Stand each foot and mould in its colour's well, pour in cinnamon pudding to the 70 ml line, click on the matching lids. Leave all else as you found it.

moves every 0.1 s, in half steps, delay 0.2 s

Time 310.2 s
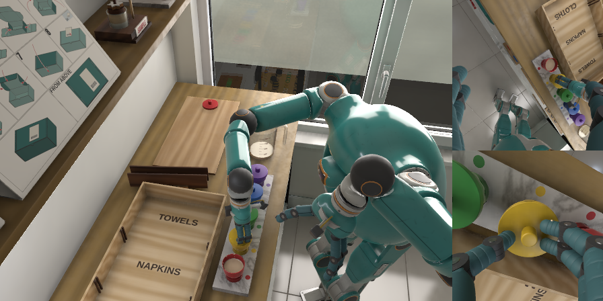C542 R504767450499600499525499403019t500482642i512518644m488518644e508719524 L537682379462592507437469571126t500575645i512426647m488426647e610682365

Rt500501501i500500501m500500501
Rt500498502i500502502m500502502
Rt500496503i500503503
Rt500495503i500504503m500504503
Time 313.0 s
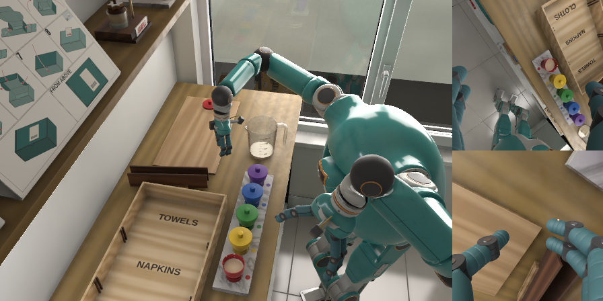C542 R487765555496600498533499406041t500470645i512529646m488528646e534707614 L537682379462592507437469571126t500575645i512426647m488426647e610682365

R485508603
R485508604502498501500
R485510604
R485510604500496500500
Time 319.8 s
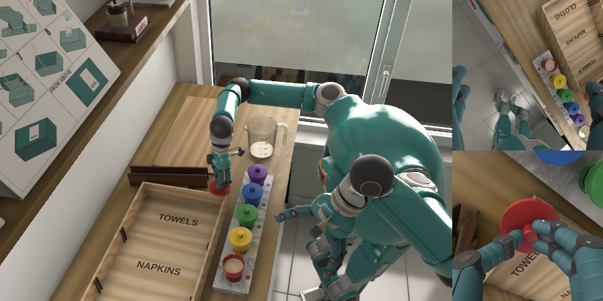C542 R489757490494600497541500409007t500488645i512513646m488512646e504716564 L537682379462592507437469571126t500575645i512426647m488426647e609682365

R512494394
R512492394
R512494394
R510494393
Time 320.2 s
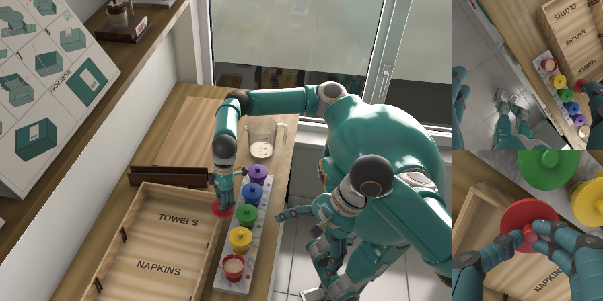C542 R491756466494600497541500409007t500488645i512513646m488512646e504714540 L537682379462592507437469571126t500575645i512426647m488426647e610682365

R510494393
R512494394
R511496395
R507502403
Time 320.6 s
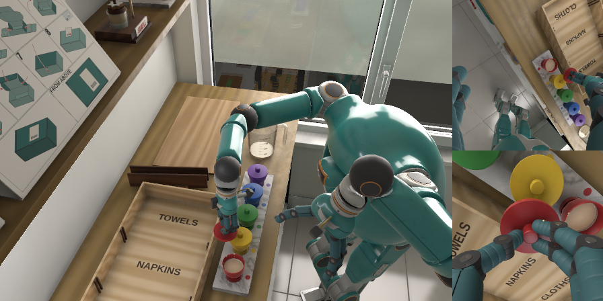C542 R494754439494600497541500409007t500488645i512513646m488512646e511711516 L537682379462592507437469571126t500575645i512426647m488426647e610682365

R507514425
R504524448
R499520475
hold
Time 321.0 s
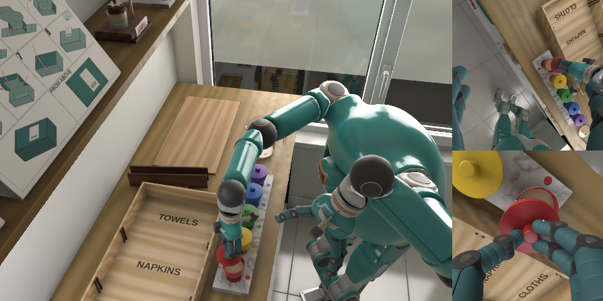C542 R496758424494600497541500409007t500488645i512513646m488512646e524710496 L537682379462592507437469571126t500575645i512426647m488426647e610682365

R498500499
hold
hold
R510508507504500497500
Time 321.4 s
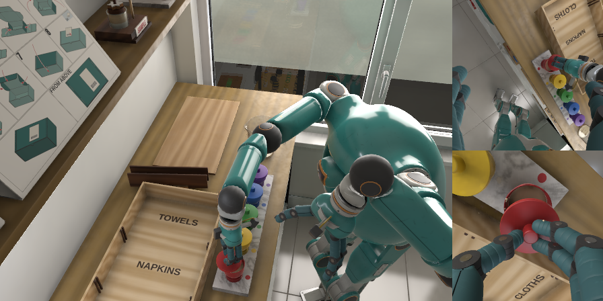C542 R495758424493600497541500409007t500488645i512513646m488512646e526710495 L537682379462592507437469571126t500575645i512426647m488426647e610682365

R516518513505500496500
R515522510
R511520505
R505520503
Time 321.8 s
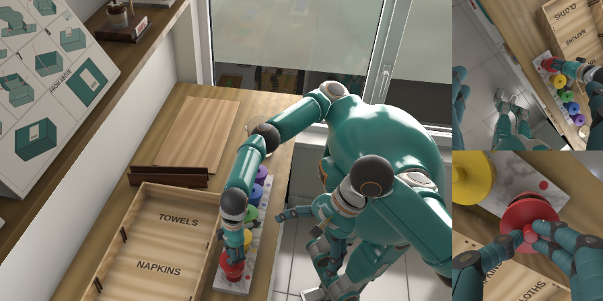C542 R498761426495600499541501409007t500488645i512513646m488512646e524712497 L537682379462592507437469571126t500575645i512426647m488426647e610682365

R500518500
R498518499
R500516500e500502500
R500510500
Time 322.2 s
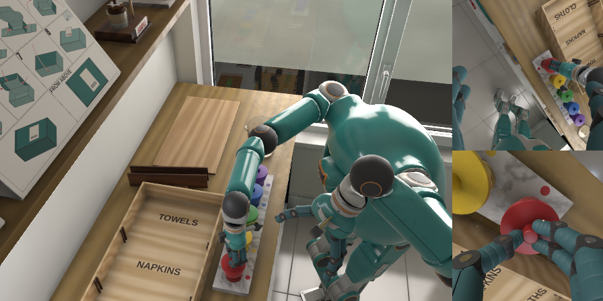C542 R499766426495600498541501409007t500488645i512513646m488511646e523715498 L537682379462592507437469571126t500575645i512426647m488426647e610682365

R500510500
hold
hold
hold
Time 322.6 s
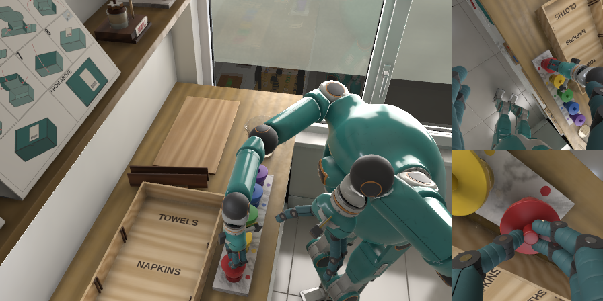C542 R499766426495600498541501409007t500488644i512513646m488511646e523714498 L537682379462592507437469571126t500575645i512426647m488426647e610681365

hold
hold
hold
hold
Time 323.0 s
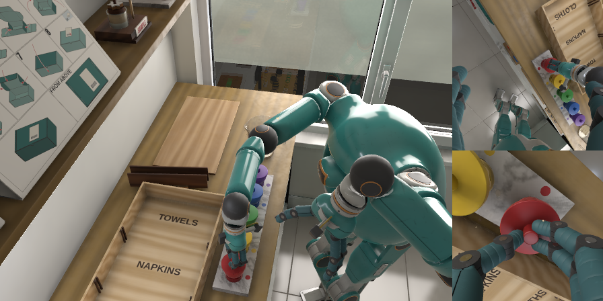C542 R499766426495600498541500409007t500488644i512513646m488511646e523714498 L537682379462592507437469571126t500575645i512426647m488426647e610682365

R500508500t500506497i500494498m500495498
R500506500t500502499i500498499m500498499
Rt500499500i500501500m500501500
R500506500499500497500t500498500i500502500m500502500
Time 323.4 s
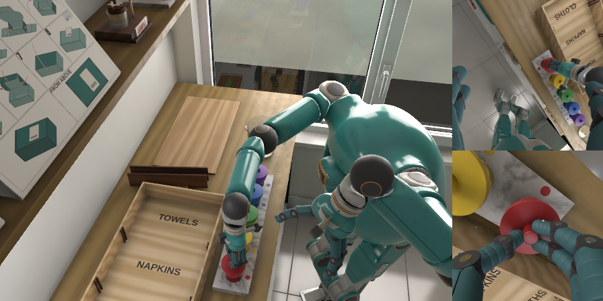C542 R499766426495600498541500409007t500488644i512513645m488511646e523714498 L537682379462592507437469571126t500575645i512426647m488426647e610682365

Rt500497500i500503500m500504500
R499506502498500499500t500496500i500505500m500504500
R500508500498500499500t500489501i500511501m500510501
R500512500t500487502i500513502
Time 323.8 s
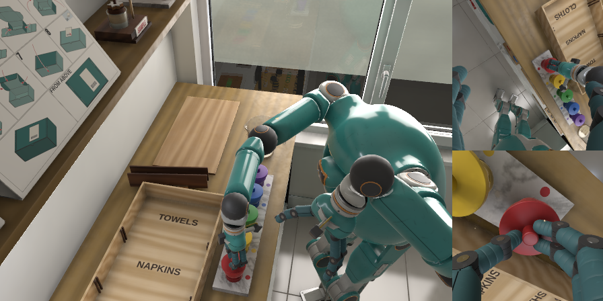C542 R499766426496600497541499409012t500486644i512515645m488515646e522715499 L537682379462592507437469571126t500575645i512426647m488426647e610681365

R500522500t500486502i500513502m500509501
R499528502t500487502i500512502m500508501
R499530502t500488503i500512503m500508502
Rt500488503i500512503m500508502
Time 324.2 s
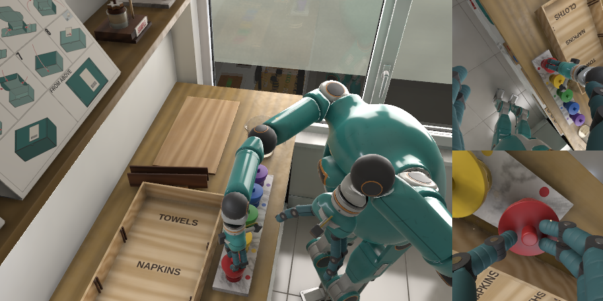C542 R499767426496600496541498409025t500479643i512522644m488520645e522715499 L537682380462592507437469571126t500575645i512426647m488426647e610681365

Rt500494502i500505502m500503501
Rt500500501i500500501m500499500
Rt500505500i500496501m500495500
R499522502t500506499i500496500m500494499
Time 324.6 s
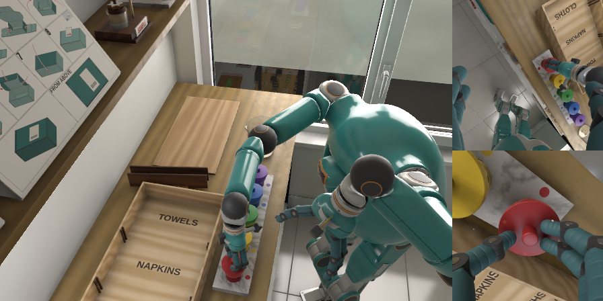C542 R499767426496600497541498409026t500479643i512522644m488521645e522715499 L537682379462592507437469571126t500575645i512426647m488426647e610682365

R500494500t500501501i500499501m500498500
R502458501500500500500t500493502i500505502m500508501
R505426507t500486503i500510502m500514502
R513416518t500487502i500510502
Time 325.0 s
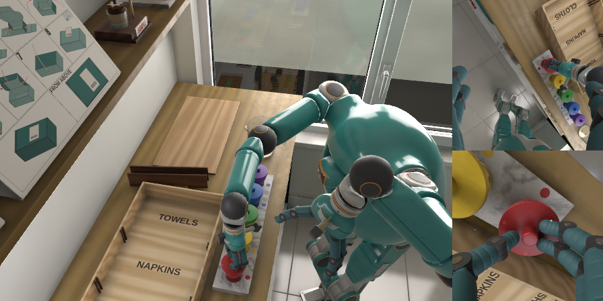C542 R499763426497600497541499409024t500480644i512522645m488519645e522714499 L536682379462592507437469571126t500575645i512426647m488426647e610682365

R517422524i500506501
R518428527t500497500i500503500e485460528
R516444522
R511462517
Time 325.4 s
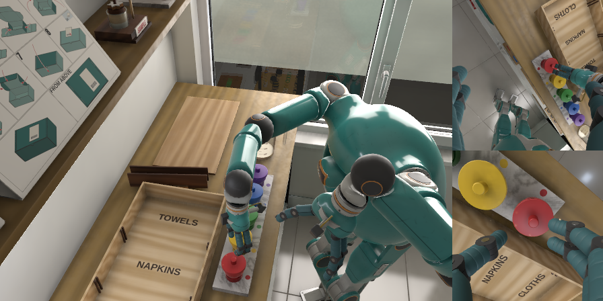C542 R502746431496600497541498409046t500468646i512531647m488531647e519705504 L537682379462592507437469571126t500575645i512426647m488426647e610681365

R507482508
hold
R500502500500500500500
hold
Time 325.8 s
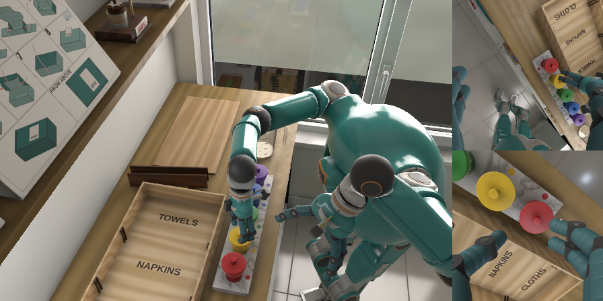C542 R504740433496600497541499409047t500468645i512532647m488531647e518702506 L537682379462592507437469571126t500575645i512426647m488426647e610681365

hold
hold
hold
R498502499
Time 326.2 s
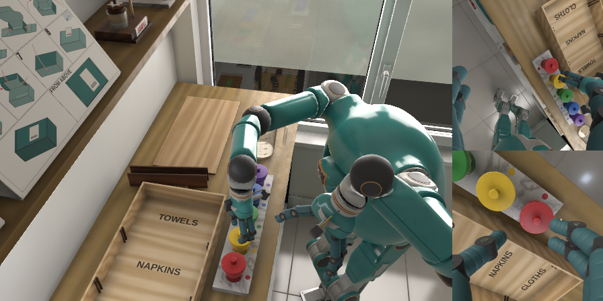C542 R504741433496600497541499409047t500468645i512532647m488531647e518702506 L537682379462592507437469571126t500575645i512426647m488426647e610681365

hold
hold
hold
hold
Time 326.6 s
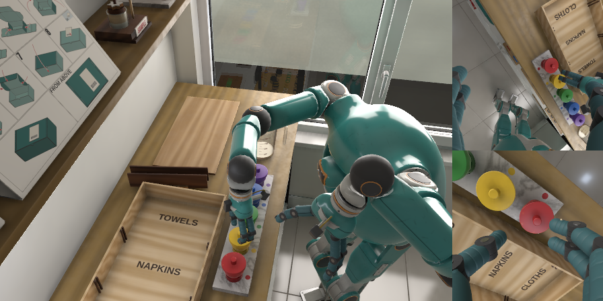C542 R504741433496600497541499409047t500468645i512532647m488531647e518702506 L537682379462592507437469571126t500575645i512426647m488426647e610681365

hold
hold
hold
hold
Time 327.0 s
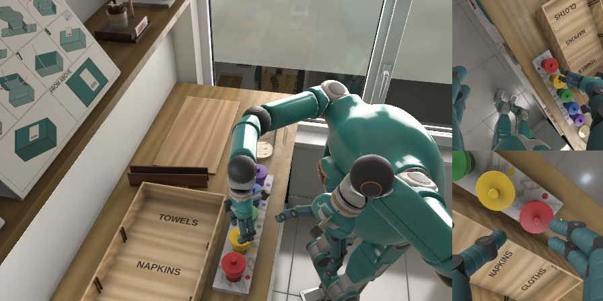C542 R504741433496600497541499409047t500468645i512532647m488531647e518702506 L537682379462592507437469571126t500575645i512426647m488426647e610681365

hold
hold
hold
hold
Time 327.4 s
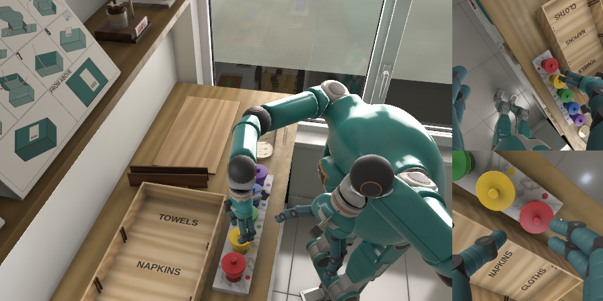C542 R504741433496600497541499409047t500468645i512532647m488531647e518702506 L537682379462592507437469571126t500575645i512426647m488426647e610681365

hold
hold
hold
hold
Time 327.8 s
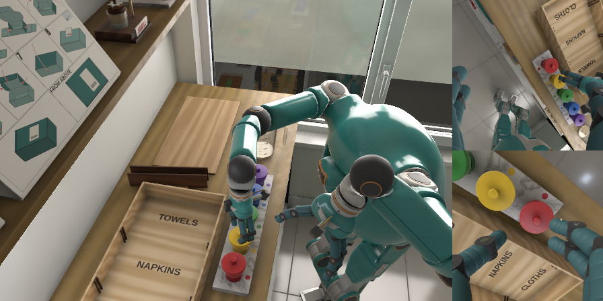C542 R504741433496600497541499409047t500468645i512532647m488531647e518702506 L537682379462592507437469571126t500575645i512426647m488426647e610681365

done
